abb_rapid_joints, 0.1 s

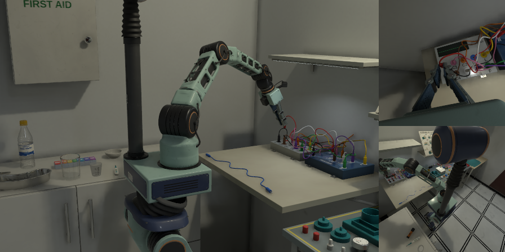R joints -41 51 -20 62 0 42 33, 716 325 140, 51 0 -86, -1 -100 -1, 11. Torso joints 371. Base. Camera -482 -1178 555, 41 88 -23, 91 -42 0
MoveAbsJ [-40.9,50.7,-19.7,62.5,-0.4,41.8,32.8], vmax, fine, tool0;
g_MoveTo 10.5;
Set_torso [371.3];
Set_base [0.0,0.0,0.0];

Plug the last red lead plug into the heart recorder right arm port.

MoveAbsJ [-41.2,53.8,-20.5,62.8,-1.2,37.3,33.7], vmax, fine, tool0;
g_MoveTo 0.0;
Set_base [-0.1,0.0,0.0];
